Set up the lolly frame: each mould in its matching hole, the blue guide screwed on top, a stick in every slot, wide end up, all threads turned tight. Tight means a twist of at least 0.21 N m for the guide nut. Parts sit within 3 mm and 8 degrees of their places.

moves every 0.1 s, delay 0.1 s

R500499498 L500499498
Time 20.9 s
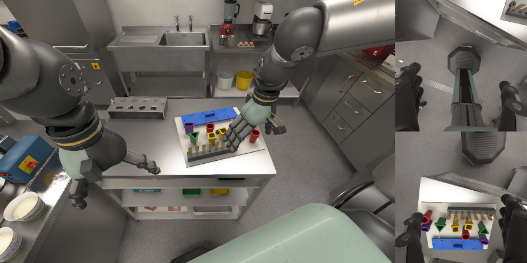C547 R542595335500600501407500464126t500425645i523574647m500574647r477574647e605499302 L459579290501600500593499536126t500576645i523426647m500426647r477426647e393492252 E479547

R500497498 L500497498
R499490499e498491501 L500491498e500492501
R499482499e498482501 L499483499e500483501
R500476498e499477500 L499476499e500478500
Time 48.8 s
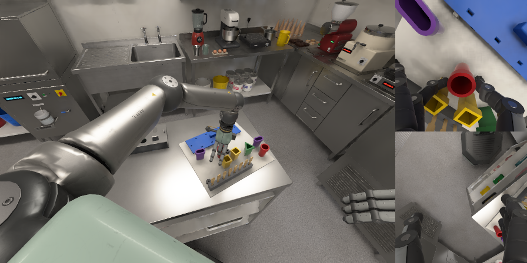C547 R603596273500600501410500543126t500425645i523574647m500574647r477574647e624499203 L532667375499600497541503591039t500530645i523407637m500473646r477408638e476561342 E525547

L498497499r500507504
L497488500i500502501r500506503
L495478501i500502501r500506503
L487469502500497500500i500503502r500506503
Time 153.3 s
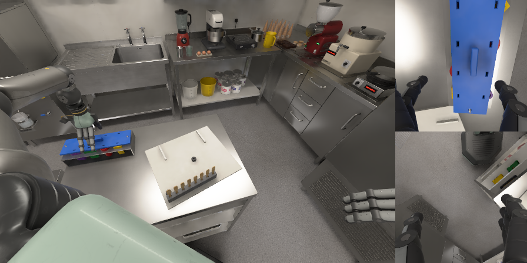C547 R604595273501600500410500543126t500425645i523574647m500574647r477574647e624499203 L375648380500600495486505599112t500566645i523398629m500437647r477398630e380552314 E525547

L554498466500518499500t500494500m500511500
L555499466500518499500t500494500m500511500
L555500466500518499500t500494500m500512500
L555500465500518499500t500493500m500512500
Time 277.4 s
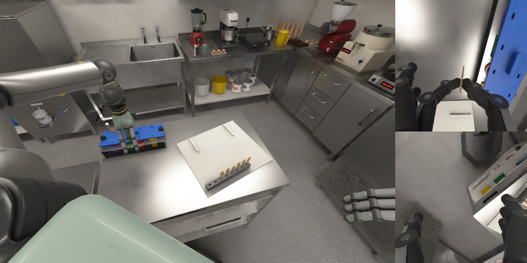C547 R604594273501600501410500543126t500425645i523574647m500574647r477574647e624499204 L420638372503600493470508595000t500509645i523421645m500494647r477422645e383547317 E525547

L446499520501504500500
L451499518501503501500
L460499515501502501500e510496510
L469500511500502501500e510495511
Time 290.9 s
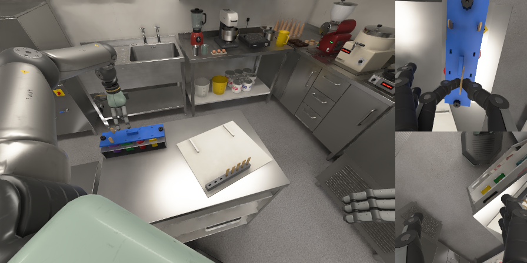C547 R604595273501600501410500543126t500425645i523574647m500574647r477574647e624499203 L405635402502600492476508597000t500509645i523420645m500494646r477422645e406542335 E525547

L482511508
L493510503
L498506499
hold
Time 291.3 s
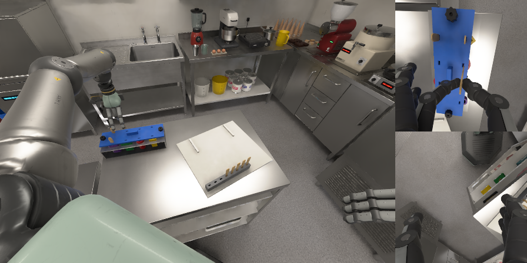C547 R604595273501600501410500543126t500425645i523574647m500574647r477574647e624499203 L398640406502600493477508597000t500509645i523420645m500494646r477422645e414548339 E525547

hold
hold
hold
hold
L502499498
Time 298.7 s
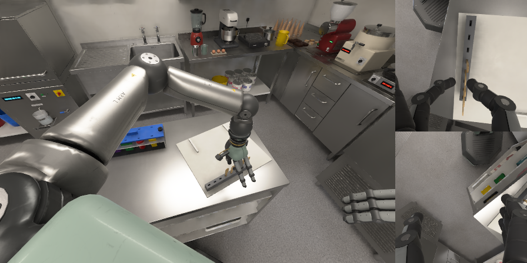C547 R603595273500600501410500543126t500425645i523574647m500574647r477574647e623499204 L539651341504600494451507587018t500519645i523398629m500483647r477398629e468549345 E525547

hold
hold
hold
hold
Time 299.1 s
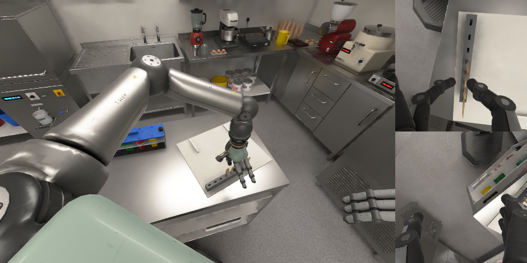C547 R603595273500600501410500543126t500425645i523574647m500574647r477574647e624499203 L539652341504600494451507587018t500519645i523398629m500483647r477398629e468550345 E525547

L498499500
L497499501
L497500501
hold
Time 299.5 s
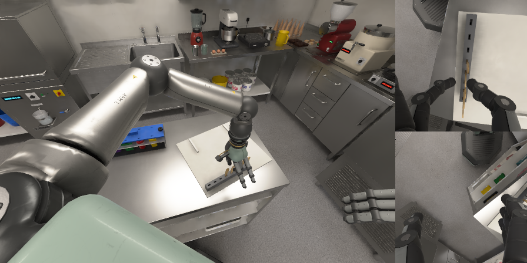C547 R603595273500600501410500543126t500425645i523574647m500574647r477574647e623499203 L539652341504600494451507587018t500519645i523398629m500483647r477398629e468550345 E525547

hold
hold
L493506500500499500500
L489514501t500498500m500502500
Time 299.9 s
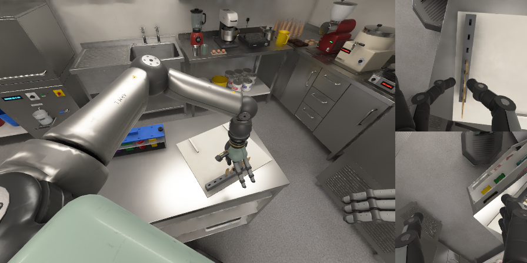C547 R603595273500600501410500543126t500425645i523574647m500574647r477574647e623499203 L538652341504600494451507587018t500519645i523398629m500483647r477398629e468550345 E525547

L490520501t500497499m500505498
L494522500499500500500t500494498i500503503m500510496r500502502
L497519500t500499500i500500499m500501500r500500499
L499512499t500498499i500501500m500503499r500501500
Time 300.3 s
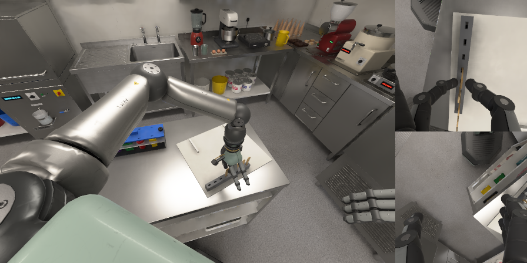C547 R604595273500600501410500543126t500425645i523574647m500574647r477574647e624499203 L535661342504600493450508586008t500515644i523399630m500489645r477398630e466555345 E525547

L499505499t500501501i500498498m500496502r500499499
Lr500496496
Lr500496496
Lt500498501m500502501r500497497
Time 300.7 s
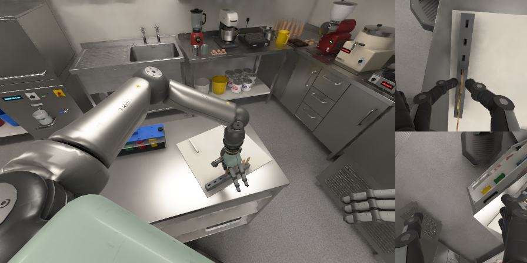C547 R603595273500600501410500543126t500425645i523574647m500574647r477574647e623499203 L535664342504600493450508586011t500516645i523397629m500487646r477400632e467557345 E525547

Lt500496500m500504500
Lt500495500m500505500
Lt500495500m500505500
Lt500495500m500505500
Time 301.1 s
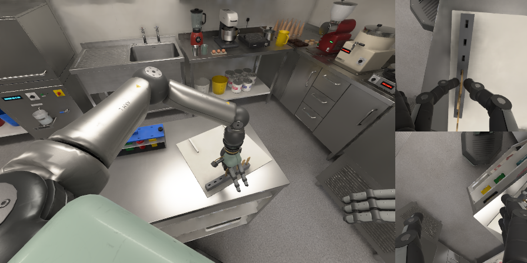C547 R603595273500600501410500543126t500425645i523574647m500574647r477574647e623499203 L535664342504600493450508586005t500512645i523397629m500490647r477401632e467557345 E525547

Lt500495500m500505500
Lt500499499m500502499
Lt500497498i500502502m500506497r500497498
Lt500494496i500506505m500511494r500501500
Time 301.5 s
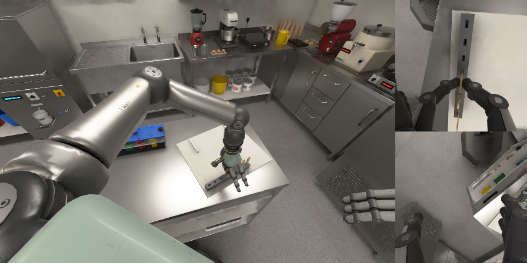C547 R603595273500600501410500543126t500425645i523574647m500574647r477574647e623499203 L535663342504600493450508586000t500510645i523397629m500492647r477401632e467557345 E525547

Lt500492496m500513493r500504503
Li500506505m500512494r500506505
L499495499i500506505r500506505
L499487499i500506505r500507505
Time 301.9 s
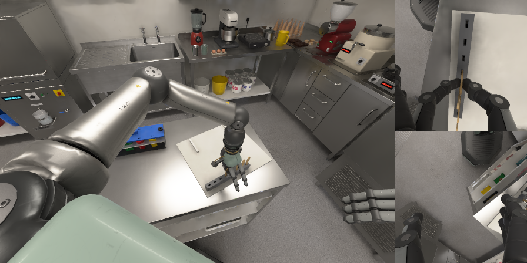C547 R603595273500600501410500543126t500425645i523574647m500574647r477574647e623499203 L535663342504600493450508586000t500509644i523404635m500494646r477405636e467557345 E525547

L498479500i500507505r500506504
L499473500i500507504r500506504
L495468500500498500500r500506504e493481501
L488463503501493501500i500505503e486477502
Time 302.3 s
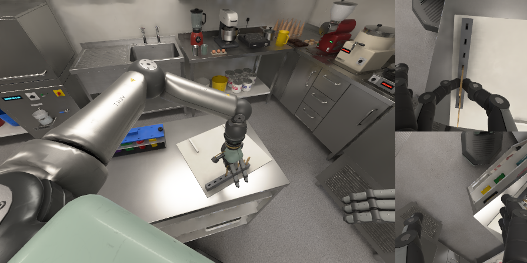C547 R603595273500600501410500543126t500425645i523574647m500574647r477574647e623499203 L535654342504600493450508586000t500509644i523412640m500494646r477411640e465552346 E525547

L474466508501485502500i500507504e474479503
L460472513500476502500e464477502
L447482517500469502500r500500499e452483501
L441490519501465502500e446494499
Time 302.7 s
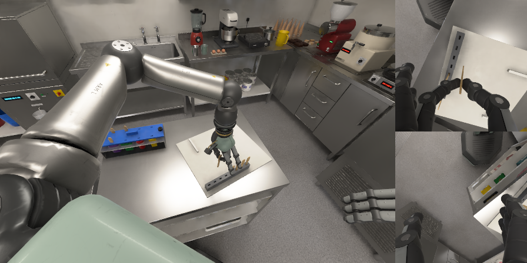C547 R603595273500600501410500543126t500425645i523574647m500574647r477574647e623499204 L519640348503600495423506564000t500509644i523419644m500494646r477416643e447541347 E525547

L438496520501463502500i500502501r500501500e445500495
L436498521501461502500r500504502e445500491
L436499520501461502500r500506503e448496487
L438499520501462502500e452496485
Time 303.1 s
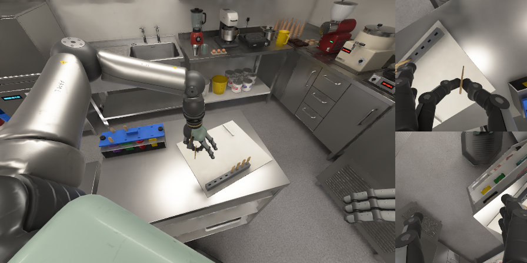C547 R604594273500600501410500543126t500425645i523574647m500574647r477574647e624499203 L495638356503600498402503518000t500509644i523420645m500494646r477418643e429540344 E525547

L439499520501462502500
L438499520501462502500
L437500520502462501500
L437500521502461501500
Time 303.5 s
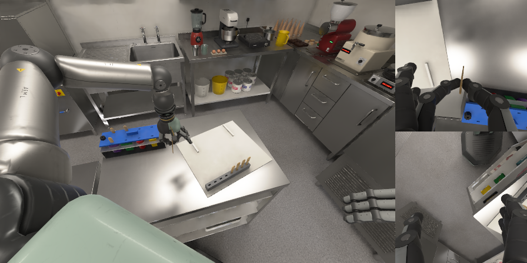C547 R604595273500600501410500543126t500425645i523574647m500574647r477574647e624499203 L468639365501600500408501461000t500509644i523420645m500494646r477421645e407541336 E525547

L438499520502462501500e466507477
L438499520502462500500e472506478
L439499520502462500500e475507479
L439499520502462500500e478507480
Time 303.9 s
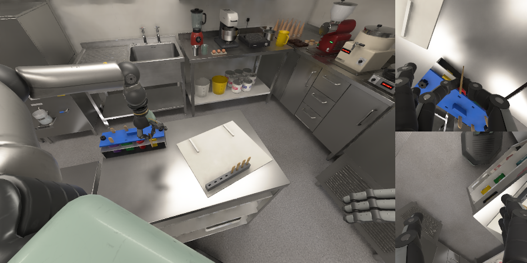C547 R604595273500600501410500543126t500425645i523574647m500574647r477574647e624499203 L440639375501600503445503416000t500509644i523420645m500494646r477421645e391545325 E525547

L441500519503463500500e483506483
L443500519503465500500
L450499517502469499500
L459499513502474499500
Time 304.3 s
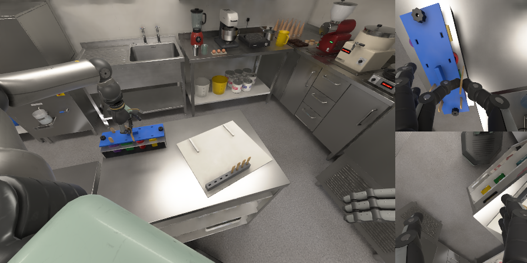C547 R604595273501600501410500543126t500425645i523574647m500574647r477574647e624499204 L412639385500600506503506400000t500509644i523420645m500494646r477421645e382549316 E525547

L471500509502481500500
L482502505501488501500
L491502502501494501500
hold
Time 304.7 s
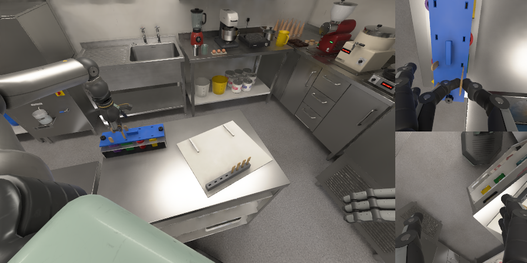C547 R604595273501600501410500543126t500425645i523574647m500574647r477574647e624499203 L403640388499600507523507403000t500509644i523420645m500494646r477421645e382549315 E525547

hold
hold
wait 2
L502498498
L503498498
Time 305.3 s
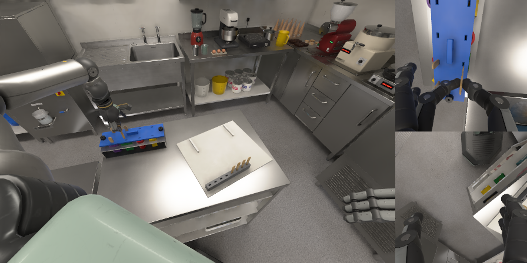C547 R604595273501600501410500543126t500425645i523574647m500574647r477574647e624499204 L402640388498600508523508403000t500509644i523420645m500494646r477421645e381550315 E525547

hold
hold
hold
L501502500
L502506502499500501500
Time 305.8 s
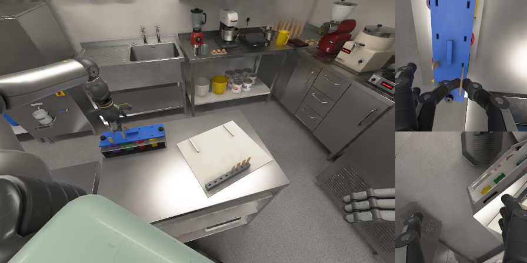C547 R604595273501600501410500543126t500425645i523574647m500574647r477574647e624499204 L403640388498600508523508403000t500509644i523420645m500494646r477421645e381550315 E525547

L502507501499500502500
L502506500
L501505499
L500506498
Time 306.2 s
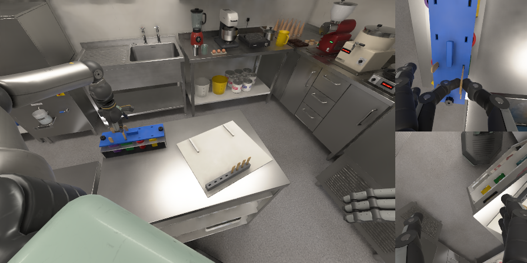C547 R604595273501600501410500543126t500425645i523574647m500574647r477574647e624499203 L403643389496600507523507403000t500509644i523420645m500494646r477421645e383550317 E525547

L499512497
L500518498
L500522499
L501523499
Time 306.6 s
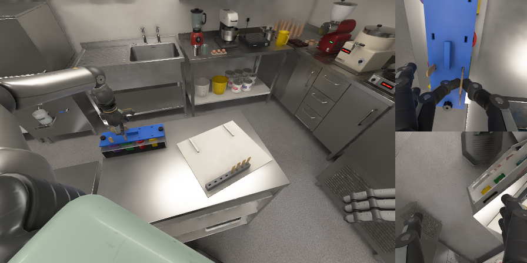C547 R604595273501600501410500543126t500425645i523574647m500574647r477574647e624499204 L403650389496600507523507403000t500509644i523420645m500494646r477421645e385552319 E525547

L501519498
L500512498e504500504
L500505498
L501500499
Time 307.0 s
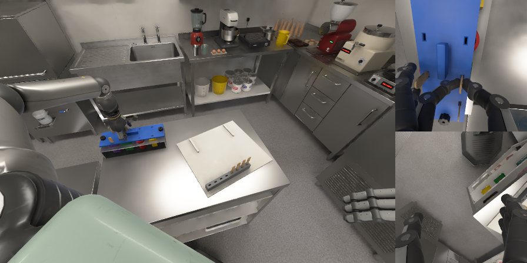C547 R604595273501600501410500543126t500425645i523574647m500574647r477574647e624499203 L403658389496600507523507403000t500509644i523420645m500494646r477421645e386553320 E525547

hold
hold
hold
hold
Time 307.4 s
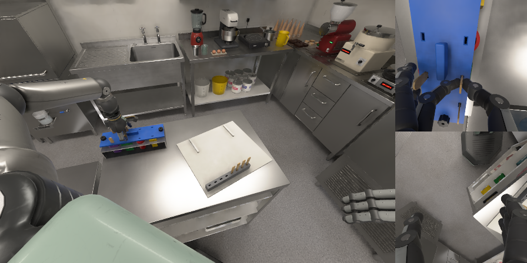C547 R604595273501600501410500543126t500425645i523574647m500574647r477574647e624499204 L403659389496600507523508403000t500509644i523420645m500494646r477421645e386553321 E525547

Lt500496499m500506498
Lt500501500m500501500
Lm500499500
hold
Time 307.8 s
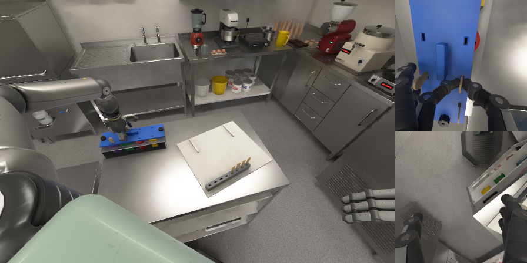C547 R604595273501600501410500543126t500425645i523574647m500574647r477574647e624499204 L403658389496600507523508403000t500510645i523420645m500493647r477421645e386553321 E525547

Lt500501499m500499499
Lt500501500
Lt500506500i500499499m500495500r500498499
L500499498t500506500i500488493m500494500r500488493
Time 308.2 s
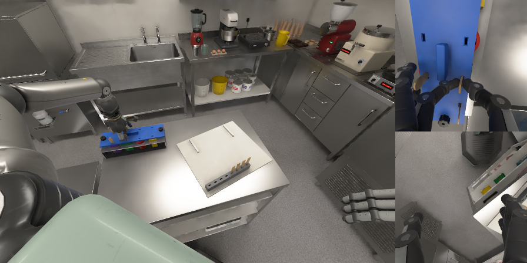C547 R604595273501600501410500543126t500425645i523574647m500574647r477574647e624499204 L403658389496600507523508403002t500511644i523420645m500491646r477421645e386553320 E525547

Li500486492r500486492
Lt500503501i500485490m500496501r500484490
L501493499i500488491m500496501r500488492
L502484499500501500500i500490492m500495501r500490492
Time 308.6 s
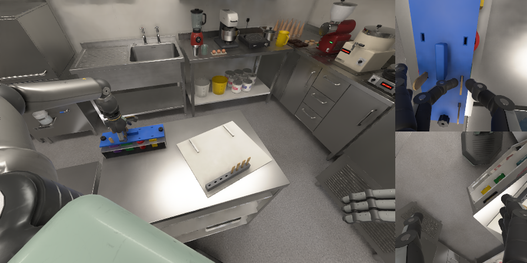C547 R604595273501600501410500543126t500425645i523574647m500574647r477574647e624499204 L403658389496600507523508403012t500517645i523406636m500487646r477407636e386553320 E525547

L513479495499507500500t500502500r500493494
L530480489498517501500m500498500
L546485484498526501500t500501500
L557492482498532501500i500499499e513493512
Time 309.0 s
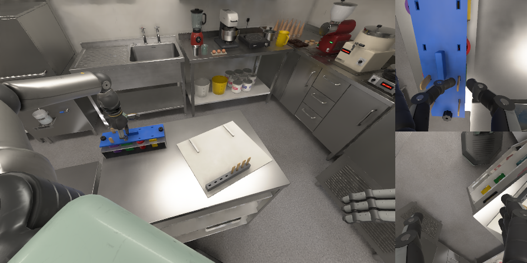C547 R604595273501600501410500543126t500425645i523574647m500574647r477574647e625499204 L410651387497600506511506401018t500518645i523398630m500483647r477399630e385551320 E525547

L562497480497535501500e519491518
L563498480497536500500
L563499480497536500500
L563499479497536500500
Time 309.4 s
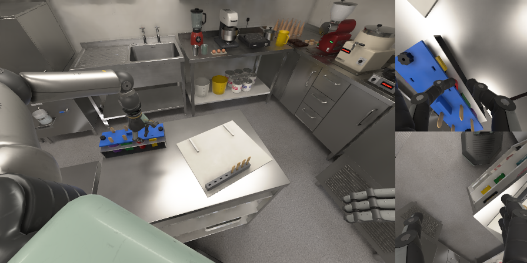C547 R604594273501600501410500543126t500425645i523574647m500574647r477574647e624499203 L439648378498600504454503411018t500519645i523397629m500483647r477398629e395547328 E525547

L562499479497536499500e536493524
L563499480498537499500e540492524
L561499481498536499500e542492522
L561499480498536499500
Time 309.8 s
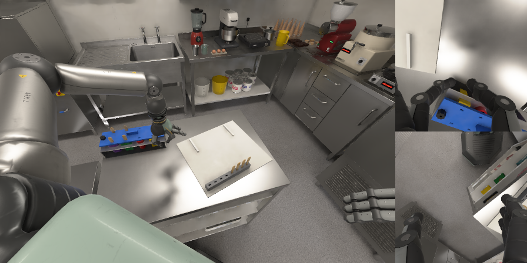C547 R604595273501600501410500543126t500425645i523574647m500574647r477574647e624499203 L464649371499600502417500444018t500519645i523397629m500483647r477398629e407545336 E525547

L562498480498536498500
L562498480498535498500
L563499481499536498500e556496513
L562499481499536498500e557495509
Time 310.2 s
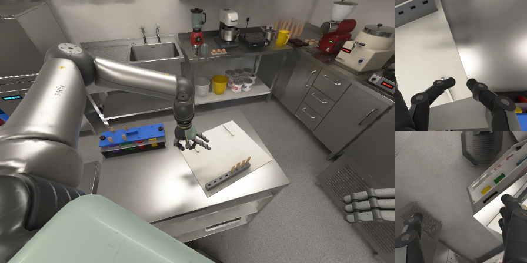C547 R604594273501600501410500543126t500425645i523574647m500574647r477574647e624499203 L491648362501600499400501495018t500519645i523397629m500483647r477398629e427543344 E525547

L563499480499536497500e557498505
L562499480499536497500e559498500
L560498481499535497500e559497496
L557499482499533497500
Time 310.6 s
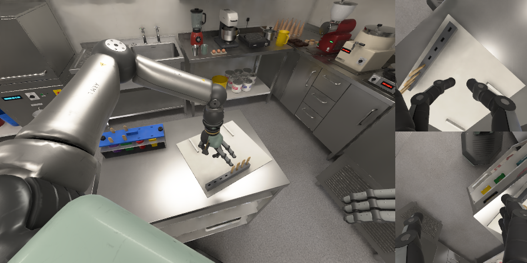C547 R603595273501600501410500543126t500425645i523574647m500574647r477574647e623499203 L522648353502600496416504555018t500519645i523397629m500483647r477398629e459540346 E525547

L549500484499529497500
L540502487500524497500
L528504491500517498500
L515507495500509499500
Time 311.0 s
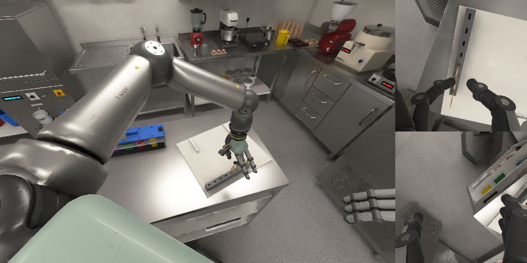C547 R603595273500600501410500543126t500425645i523574647m500574647r477574647e623499203 L543649346504600494445507583018t500519645i523397629m500483647r477398629e475542342 E525547

L505506497500504499500
L500502499
hold
hold
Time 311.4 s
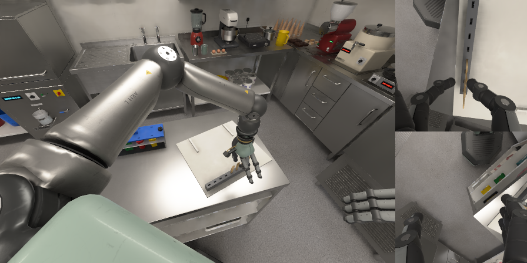C547 R603595273500600501410500543126t500425645i523574647m500574647r477574647e623499203 L546651345504600493451508587018t500519645i523397629m500483647r477398629e478543342 E525547

hold
hold
L498500500
L496500500
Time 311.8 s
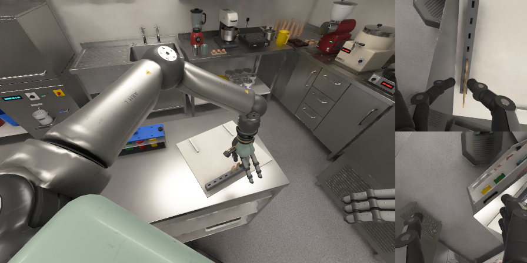C547 R603595273500600501410500543126t500425645i523574647m500574647r477574647e623499203 L546651346504600493450508587018t500519645i523397629m500483647r477398629e478543342 E525547

hold
L497499500
hold
hold
L494507499
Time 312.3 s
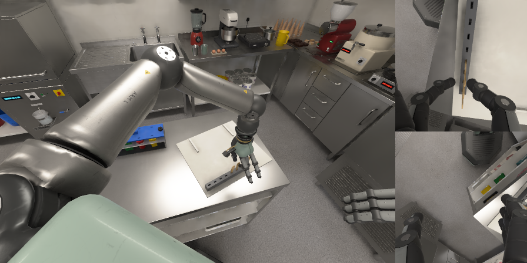C547 R603595273500600501410500543126t500425645i523574647m500574647r477574647e623499203 L546651346504600493450508586018t500519645i523397629m500483647r477398629e477543342 E525547

L490515498t500498500m500502500
L491521498t500498499m500502499e502510500
L494522499t500495498i500503503m500507498r500502502e506512498
L497518499t500499500i500500501m500502500r500499500
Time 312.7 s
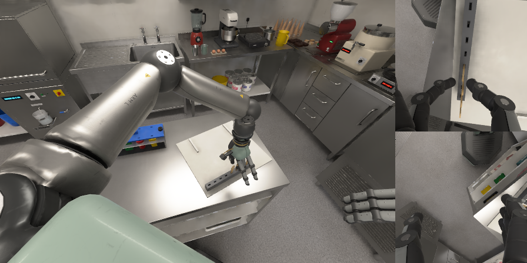C547 R603595273500600501410500543126t500425645i523574647m500574647r477574647e623499203 L543657346504600493450508586016t500518645i523397629m500484646r477398629e476546342 E525547

L499512499t500497499i500501501m500503499r500500501
Lt500501501i500499499m500498501r500499499
Lm500499501
L498499500t500500501m500499501
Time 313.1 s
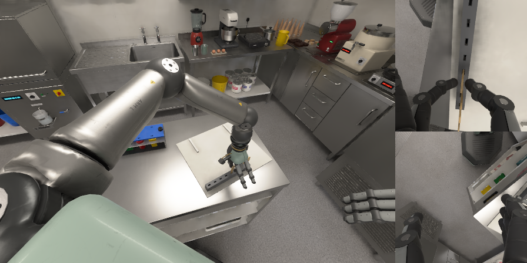C547 R603595273500600501410500543126t500425645i523574647m500574647r477574647e623499203 L543664345504600493450508586011t500515644i523399631m500487645r477398630e477550342 E525547

Lt500496500m500504500
Lt500495500m500505500
Lt500495500
Lt500495500m500504500
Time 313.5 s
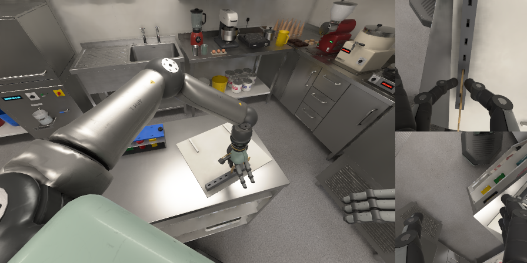C547 R603595273500600501410500543126t500425645i523574647m500574647r477574647e623499203 L543663346504600493450508586006t500513645i523399631m500489646r477401632e477550342 E525547

Lt500495500m500505500
Lt500495500
Lt500499499m500501499
Lt500497498i500499499m500506497r500497498
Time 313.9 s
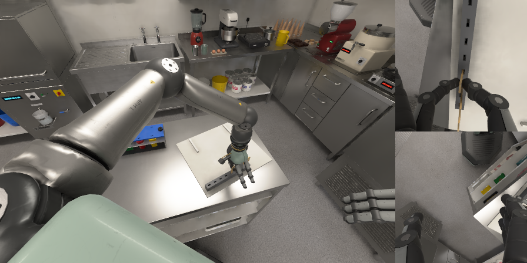C547 R603595273500600501410500543126t500425645i523574647m500574647r477574647e623499203 L543663346504600493450508586000t500509645i523399631m500492647r477401632e477550342 E525547

Lt500494496i500503502m500511494r500501500
Lt500492496i500506505m500513494r500504504
Li500507506r500506505
Li500506504r500506505
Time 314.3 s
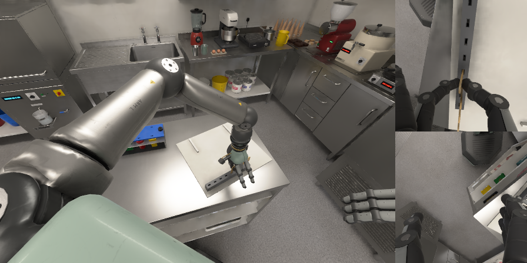C547 R603595273500600501410500543126t500425645i523574647m500574647r477574647e623499203 L543663346504600493450508586000t500509644i523404635m500493646r477402633e477550342 E525547

Li500504503r500507505
Li500503502r500506504
L498498499i500505503r500505503
L498491499i500503502r500505503
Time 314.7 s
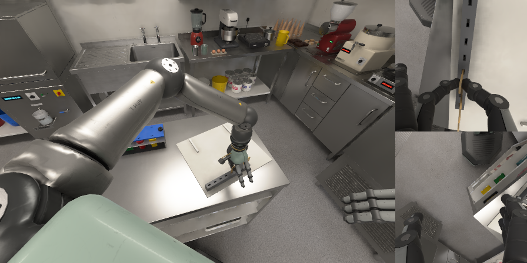C547 R603595273500600501410500543126t500425645i523574647m500574647r477574647e623499203 L543663346504600493450508586000t500509644i523409639m500493646r477410639e477550342 E525547

L499483499i500503502r500506503
L499475499i500503502r500505503
L497471500i500502501r500505502
L492467503500501500500i500500499r500505502
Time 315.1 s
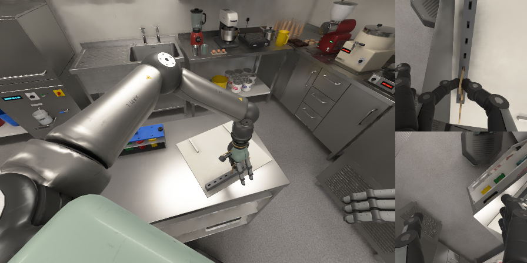C547 R603595273500600501410500543126t500425645i523574647m500574647r477574647e623499203 L543657345504600494450508586000t500509644i523413641m500493646r477416642e476546343 E525547

L486465506i500500499
L473469512500502500500i500502501r500504502
L460477518500503501500i500506503e468479503
L452485524499503500500
